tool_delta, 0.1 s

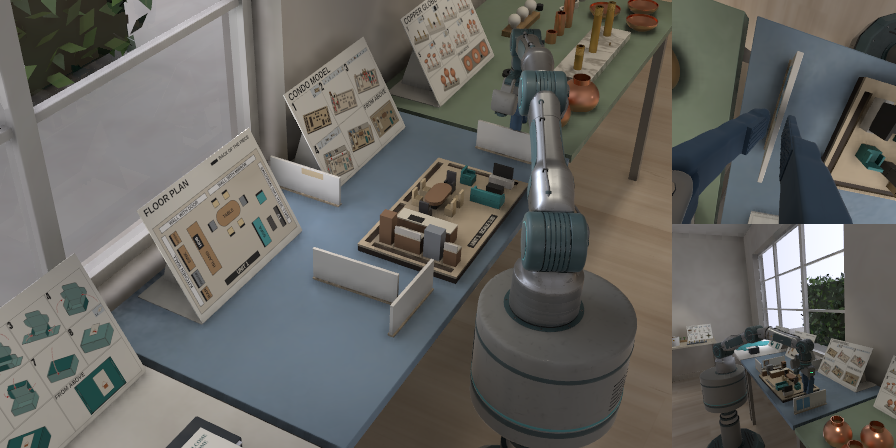R 496 1349 2355, 0 100 -1, -53 -1 -85, 19. Base. Camera 1463, 0 58 81, 100 1 0

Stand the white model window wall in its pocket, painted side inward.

R499500502501500500500 B500500500
